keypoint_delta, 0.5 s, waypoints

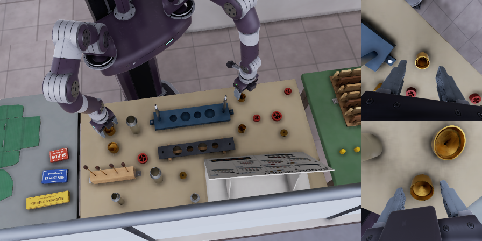R -393 1328 555, 0 100 1, -62 1 -78, 70. L 206 1288 699, -1 100 0, 80 0 60, 58. Base. Camera 2162, -5 91 40, 100 5 0

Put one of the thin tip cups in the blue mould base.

R500505501475500468524499531 L500500500 B500500500
